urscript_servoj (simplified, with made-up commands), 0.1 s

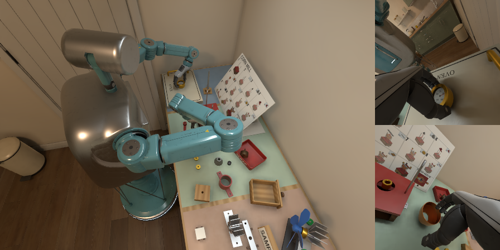R joints 104 21 -106 130 64 -108 148, 400 -115 908, 0 0 -100, 77 -64 0, 72, tips 15 3 124, 21 90 125, 4 90 126. L joints 91 35 -103 50 113 -105 -153, 498 342 834, 0 0 -100, 97 24 0, 51, tips 15 -13 125, 21 -79 126, 4 -79 125. Torso joints 261. Base. Camera 121 -550 1666, 25 53 -81, 89 -46 -4
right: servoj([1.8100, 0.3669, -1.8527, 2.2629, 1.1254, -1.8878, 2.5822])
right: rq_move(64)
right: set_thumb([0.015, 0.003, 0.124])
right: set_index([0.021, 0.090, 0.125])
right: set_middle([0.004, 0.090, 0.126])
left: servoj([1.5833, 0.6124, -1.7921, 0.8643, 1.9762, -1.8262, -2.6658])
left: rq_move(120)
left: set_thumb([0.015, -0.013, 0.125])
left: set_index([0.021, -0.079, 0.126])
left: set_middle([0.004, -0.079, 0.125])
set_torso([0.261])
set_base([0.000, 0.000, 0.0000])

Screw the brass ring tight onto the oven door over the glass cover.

right: servoj([1.8099, 0.3673, -1.8525, 2.2619, 1.1253, -1.8864, 2.5808])
right: rq_move(65)
left: servoj([1.5881, 0.5776, -1.8059, 0.8602, 1.9149, -1.8589, -2.7749])
left: rq_move(159)
left: set_thumb([0.015, -0.028, 0.123])
left: set_index([0.020, -0.066, 0.124])
left: set_middle([0.004, -0.072, 0.124])
set_base([0.000, 0.000, -0.0002])
